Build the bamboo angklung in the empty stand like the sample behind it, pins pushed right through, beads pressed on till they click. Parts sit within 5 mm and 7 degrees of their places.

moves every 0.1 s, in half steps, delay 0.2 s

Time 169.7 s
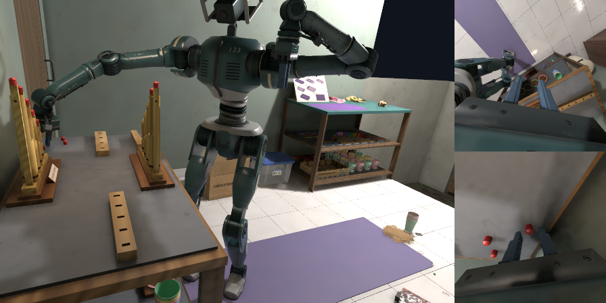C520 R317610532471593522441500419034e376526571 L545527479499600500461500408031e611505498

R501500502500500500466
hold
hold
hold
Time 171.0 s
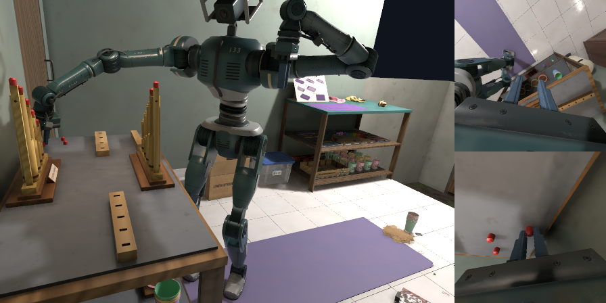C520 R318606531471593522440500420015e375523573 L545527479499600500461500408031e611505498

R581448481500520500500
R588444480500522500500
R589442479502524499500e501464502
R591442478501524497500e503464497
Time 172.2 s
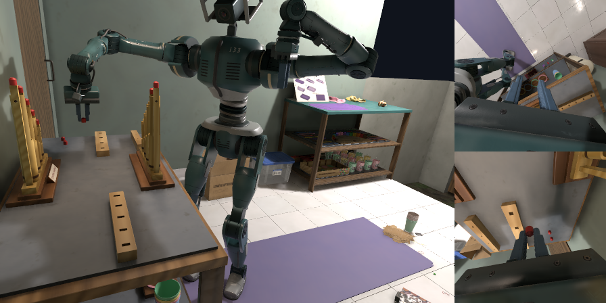C520 R370574517483593531411499455015e376504573 L545527479500600500461500408031e611505498

R591446474502524499500e522474461
R591448474502524499500e526472460
R590448475500524500500e526474462
R590446475500524500500e529472463
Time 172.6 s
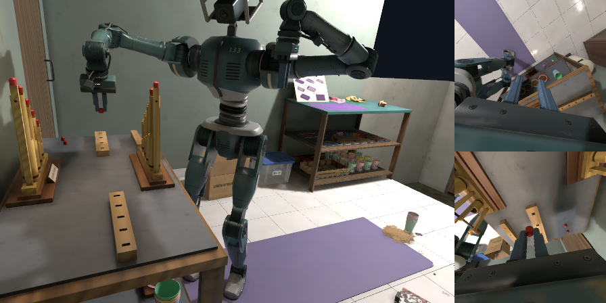C520 R390562512489593534404498472015e380499565 L545527479499600500461500408031e611505498

R590448475499524498500e531474462
R586452476500522500500
R572462480500518500500
R562474481499516498500
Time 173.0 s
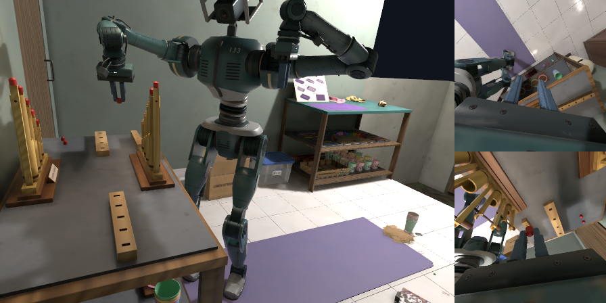C520 R409551506495594534401498489015e386493557 L545527479499600500461500408031e611505498

R564482475501516497500
R573486471500516500500
R565492475500514500500
R548498480500512500500
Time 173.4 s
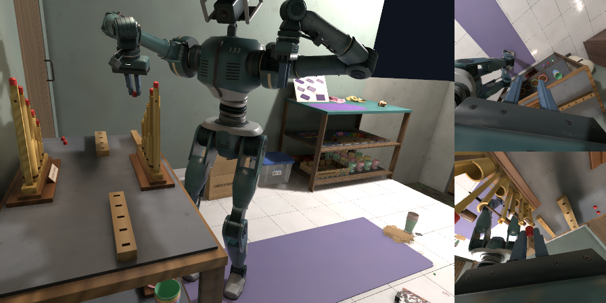C520 R424545501499594535400499502015e392490550 L545527479500600500461500408031e611505498

R527508488
R513516494
R505512498
hold
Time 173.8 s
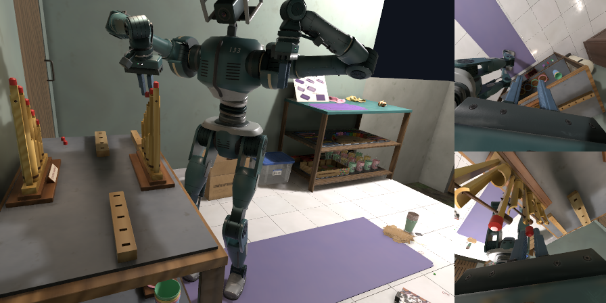C520 R435544497502594535401498511015e398489544 L545527479499600500461500408031e611505498

R500500500
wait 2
R501502502
hold
R499506503500502500500
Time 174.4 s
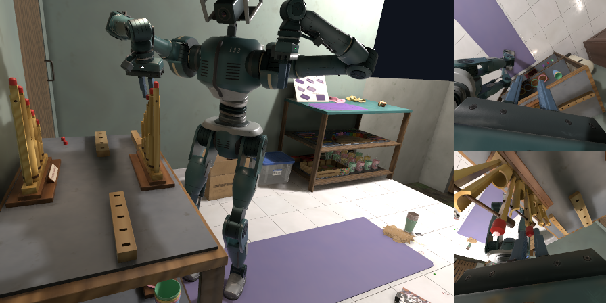C520 R435546496502594535401498511015e399490543 L545527479499600500461500408031e611505498

R498510501
R500512500
R502512499
R500510500
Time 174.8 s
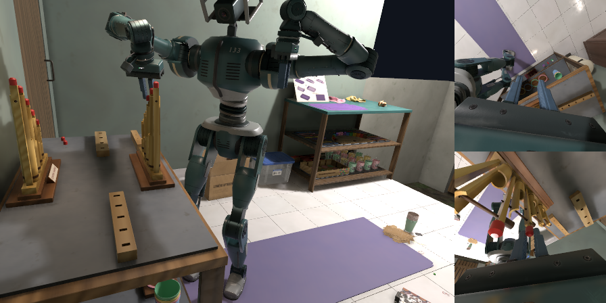C520 R435547497502594534401498512015e398490543 L545527479499600500461500408031e611505498

R500510500
R500510500
R500512500
R500516500
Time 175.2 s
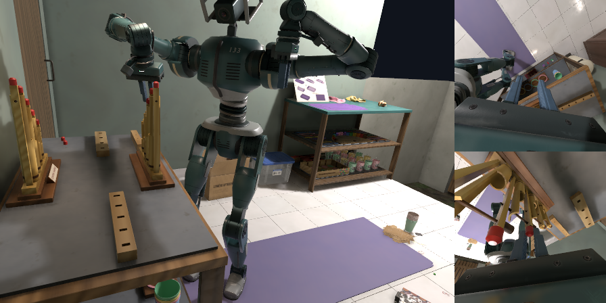C520 R435549497502594535401498511015e398492543 L545527479499600500461500408031e611505498

R500518500
R498520501
hold
hold
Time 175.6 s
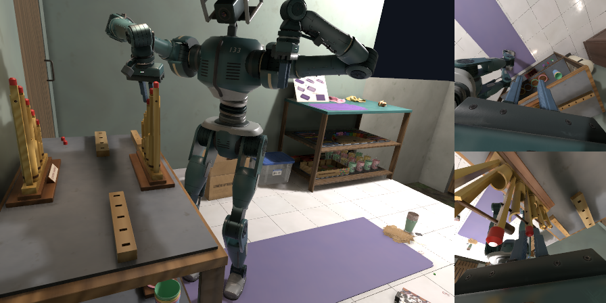C520 R436549497502594534401498511015e398492543 L545527480499600500461500408031e611505498

hold
R498508501
R498500501500500500512
hold
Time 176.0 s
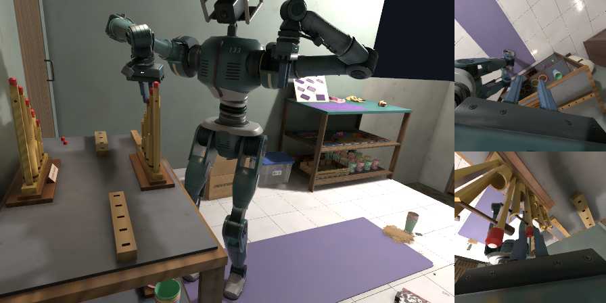C520 R436550497502594534401498511015e398492543 L545527480499600500461500408031e611505498

hold
R500498500
R500496500
R500486500
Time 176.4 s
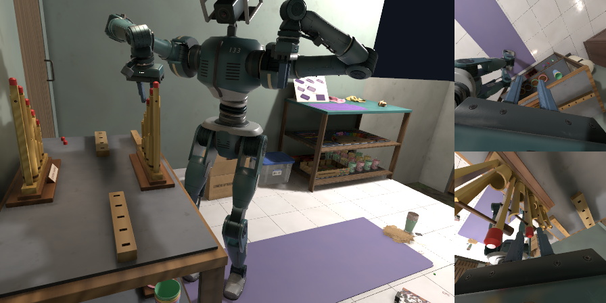C520 R435550497502594534401498511027e398492543 L545527479499600500461500408031e610505498

R502478499498500501500
R501482497492500501500
R501492497483500501500
R498496496475500503500
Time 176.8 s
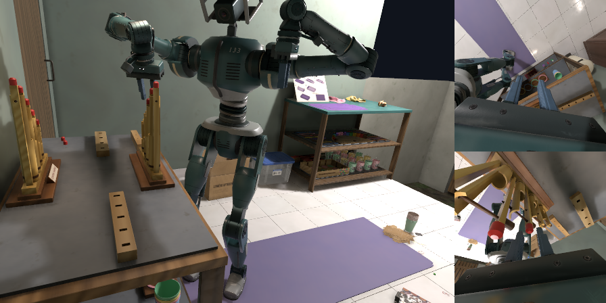C520 R436547497502594533401498511027e398491543 L545527479499600500461500408031e610505498

R498496496470500502500e478480534
R498496496470500502500
R498496496473500503500
R498496496479500503500
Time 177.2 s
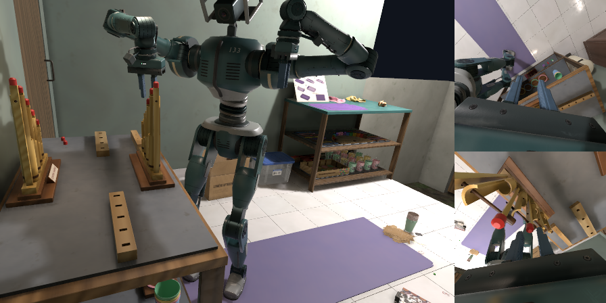C520 R435546496500599515401498511027e394488549 L545527479499600500461500408031e611505498

R498498496486500502500
hold
R500500500497500499500
hold
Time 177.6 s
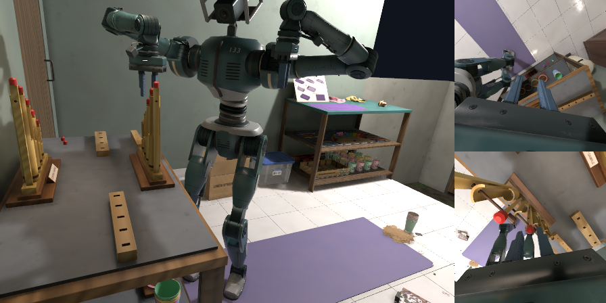C520 R435545495498600501401498511027e391486554 L545527479499600500461500408031e611505498

R500500500500500500473
hold
hold
hold
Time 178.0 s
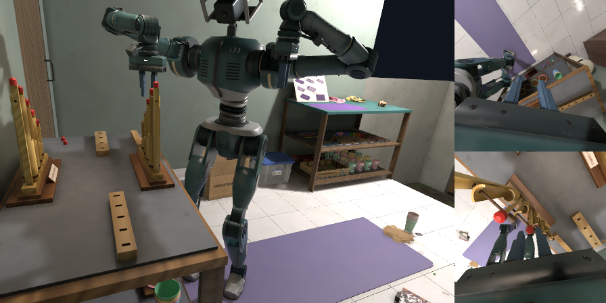C520 R435545495498600500401498512013e391486554 L545527479499600500461500408031e611505498

hold
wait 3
R500502500
R501506502
R503510501
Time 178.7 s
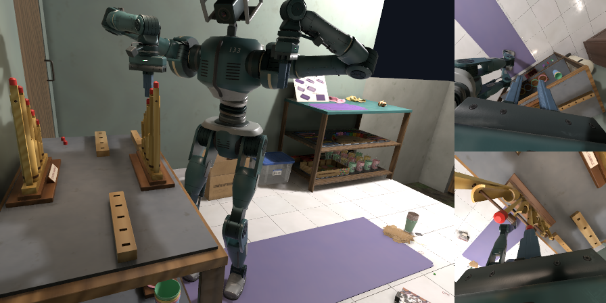C520 R435545495498600501401498512000e391486554 L545527479499600500461500408031e611505498

R500510500
R500510500
R500512500
R500516500
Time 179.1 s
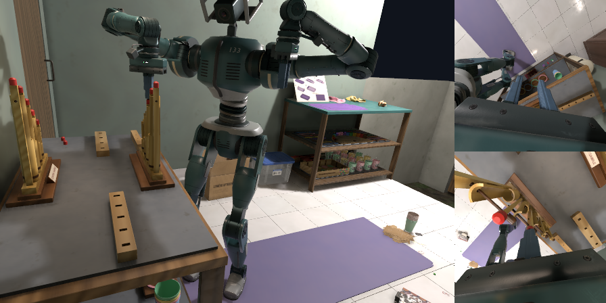C520 R435547495498600501401498512000e391486554 L545527479499600500461500408031e611505498

R498520501
R498524501
R499528503502500499500
R497528503
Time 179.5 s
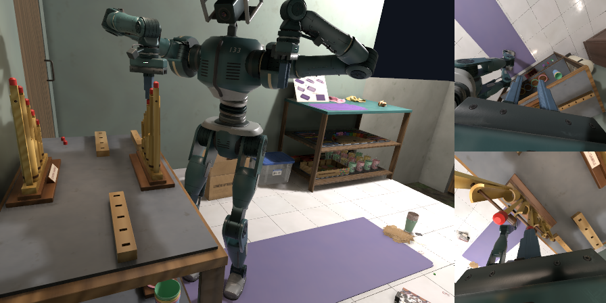C520 R436547495498600500401498512000e390487554 L545527480499600500461500408031e611505498

hold
R496528502
hold
hold
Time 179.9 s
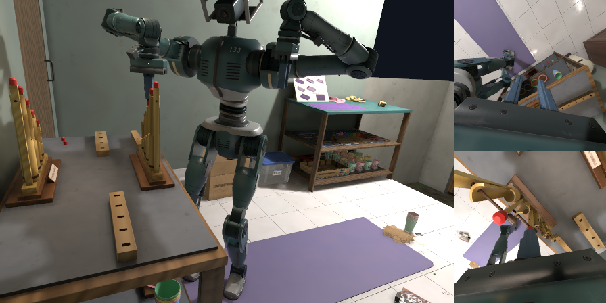C520 R436547495499600499401499512000e390487554 L545527480499600500461500408031e611505498

R496510502
R496496502504500500527
R498494501
hold
R501496502
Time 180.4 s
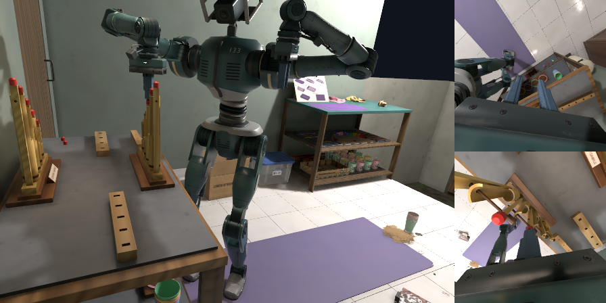C520 R435547495499600501401499512003e390487554 L545527479500600500461500408031e611505498

hold
hold
R500502500
R500510500
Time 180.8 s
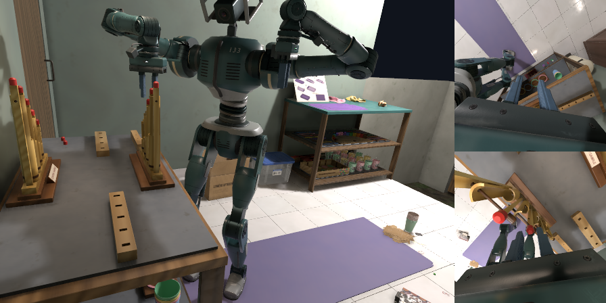C520 R435546495499600501401499512027e390487554 L545527479499600500461500408031e610505498

R500520500
R500524500
R500520500
R500512500
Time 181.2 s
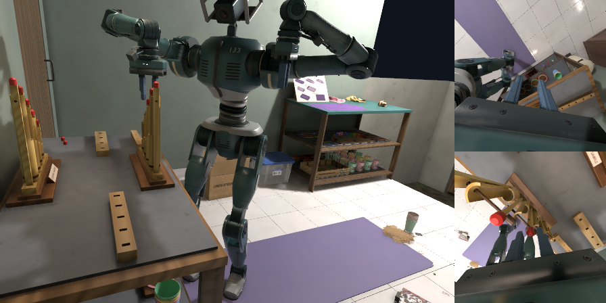C520 R435549495499600501401499511027e390487554 L545527479499600500461500408031e611505498

hold
hold
R500500500498500501473
hold
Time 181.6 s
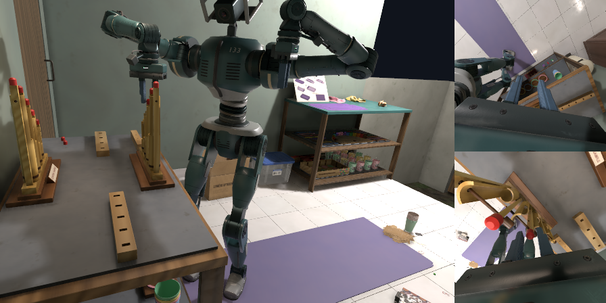C520 R435551495499600501401499511027e390489553 L545527479499600500461500408031e611505498

hold
hold
R499498498
R500496500
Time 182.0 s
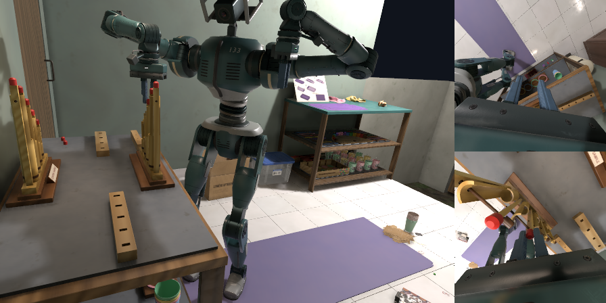C520 R435551495498600500401498512015e390488554 L545527479499600500461500408031e611505498

R500494500
R500494500
hold
hold
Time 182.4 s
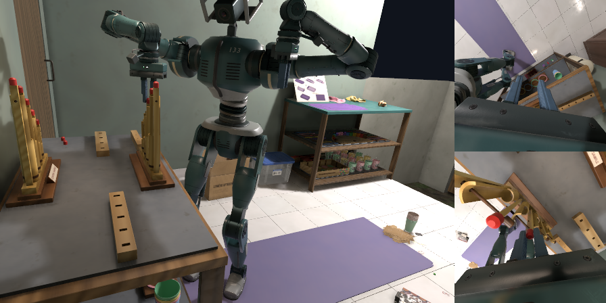C520 R435550495498600500401498511015e390488554 L545527479499600500461500408031e611505498

hold
R500506500
R500510500
hold
R500502500500500500516
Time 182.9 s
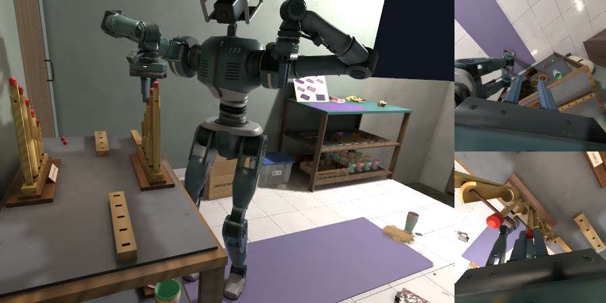C520 R435550495498600500401498512015e390488554 L545527479499600500461500408031e611505498

hold
hold
hold
R500496500
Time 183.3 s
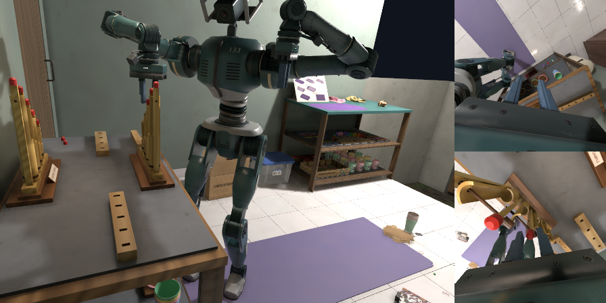C520 R435551495498600500401498512031e390489554 L545527479499600500461500408031e611505498

R500478500
R495458502500500500503
R481456511500498500500
R463466521500496500500e483486536
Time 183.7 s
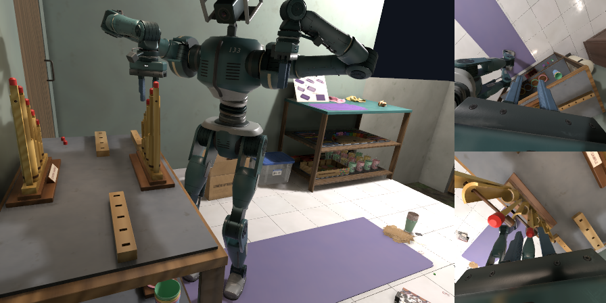C520 R435548495498600500401498511031e390488554 L545527479499600500461500408031e611505498

R441486534502492499500e468498554
R423504544500490500500
R412518549500488500500
R409524552500488500500
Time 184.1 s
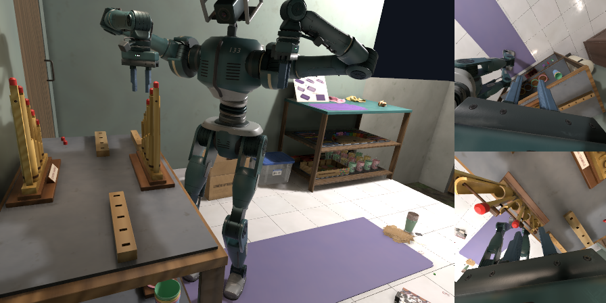C520 R426542501499600500400499508034e386486561 L545527479499600500461500408031e611505498

R410532550500488500500
R413538546501488502500
R415546545503488501500e478532567
R418552542500488500500
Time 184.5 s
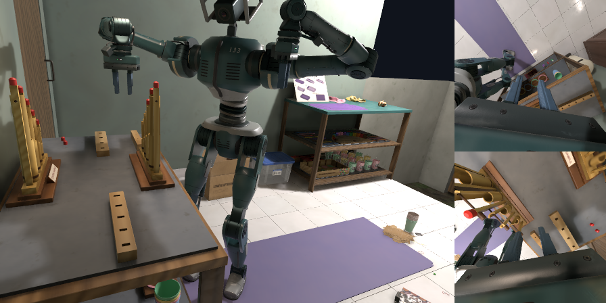C520 R407548512499600500400499498034e377493578 L545527479499600500461500408031e611505498

R420554541500488500500
R420556541501488502500
R419556539501488502500
R419556539500488500500
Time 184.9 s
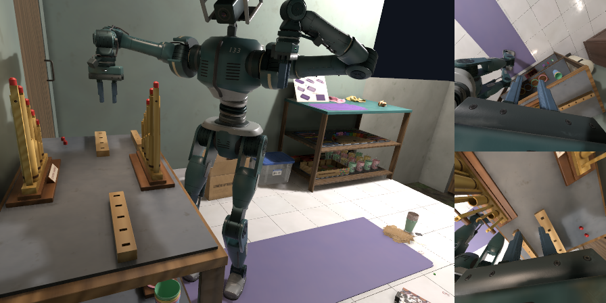C520 R389559521499600501401499489034e373501592 L545527479499600500461500408031e611505498

R420556541500488500500
R420558541500488500500
R421558538500488500500
R421558538498488501500e503512527
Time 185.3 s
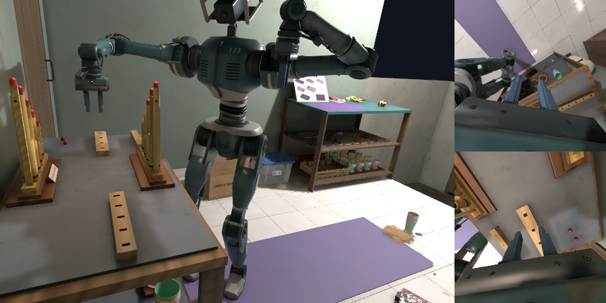C520 R372572530499600501402500480034e372508603 L545527479499600500461500408031e611505498

R421560538499488503500
R420560536501488502500
R422562536500488500500
R422560536500490500500
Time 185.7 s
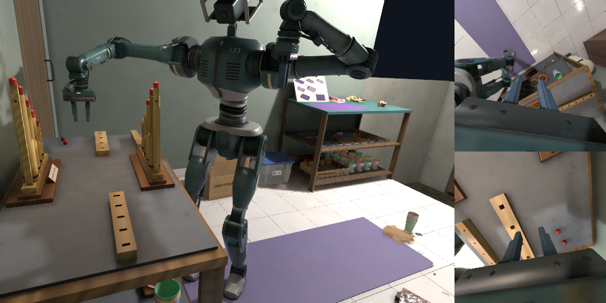C520 R355585539499600501404499471034e372511609 L545527479499600500461500408031e611505498

R424560537500490500500
R427556533500488500500
R442546526499490503500
R458534519499494503500
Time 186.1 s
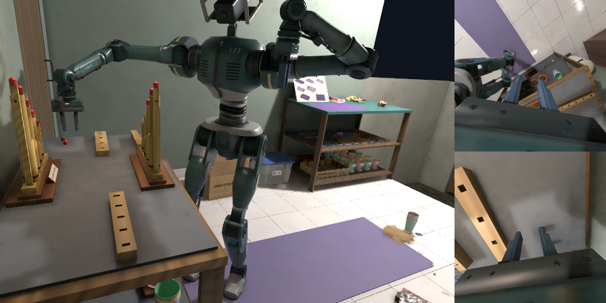C520 R339598547500600502407501464034e372514608 L545527479499600500461500408031e611505498

R476528511500496500500
R489526505
R496518502
hold
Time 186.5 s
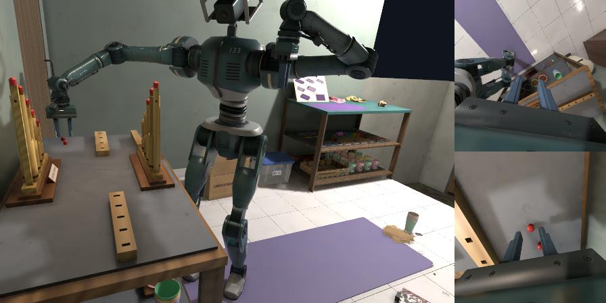C520 R331605551500600502409501459034e371517604 L545527479499600500461500408031e611505498

hold
hold
R500514500
R500528500
R500530500499500503500
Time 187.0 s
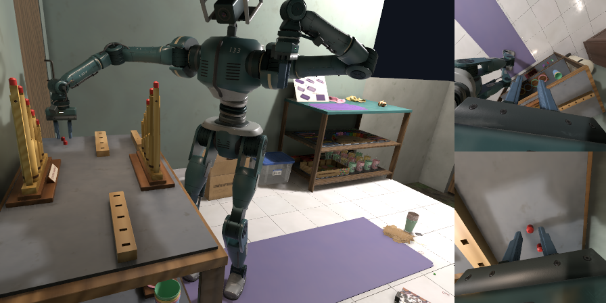C520 R331606551499600502409500459034e371517603 L545527479499600500461500408031e611505498

R501524502
R503514501
hold
R499500498
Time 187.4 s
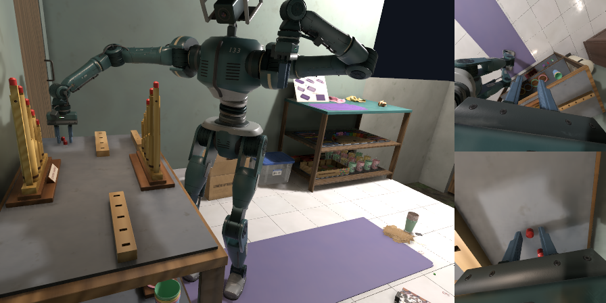C520 R330612551498600502409499459034e371519601 L545527479499600500461500408031e610505498

R499500498500500500466
R500500500
hold
hold
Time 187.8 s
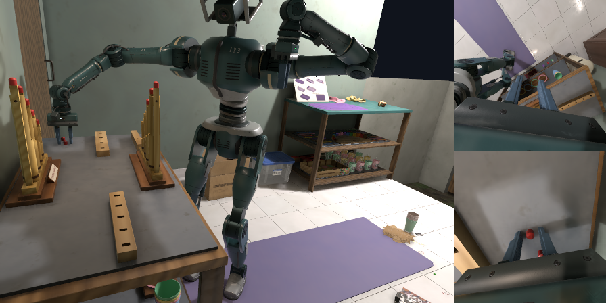C520 R331613551498600502409499459028e371519601 L545527479499600500461500408031e610505498

hold
hold
R500496500
R504484498
R511468495e499482512
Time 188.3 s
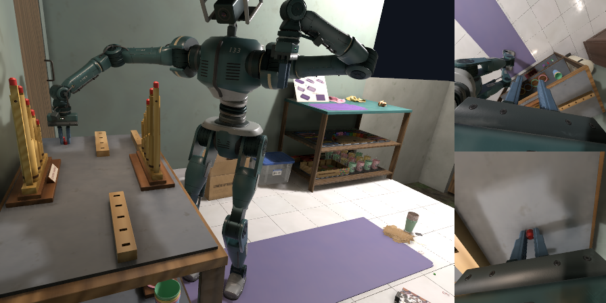C520 R331613551498600502409499459014e371519601 L545527479499600500461500408031e610505498

R531460486
R554458478
R573454471
R582448467
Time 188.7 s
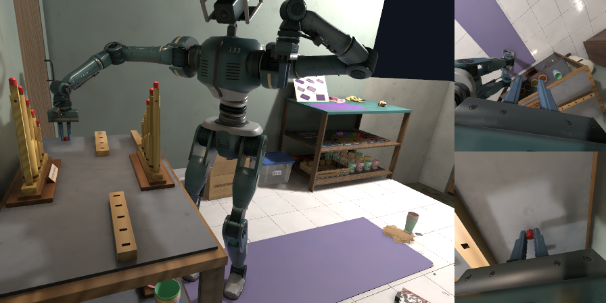C520 R334607550498600501409499459014e371516604 L545527479499600500461500408031e611505498

R585446464
R585448464
R586448463
R587448465
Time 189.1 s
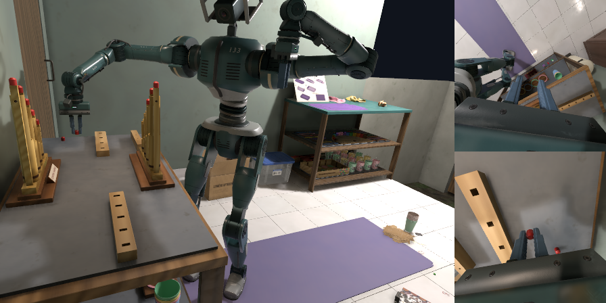C520 R350597543498600501409498460014e372514608 L545527479499600500461500408031e611505498

R585446466e499480478
R585446466501500497500
R585448466
R585448466
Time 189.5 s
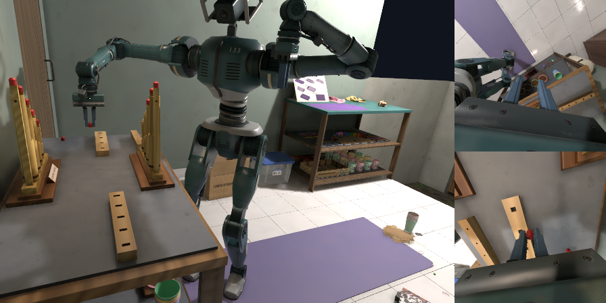C520 R368585534498600501409498460014e372511606 L545527479500600500461500408031e611505498

R585446464
R587446465
R585448466e507466442
R585450466
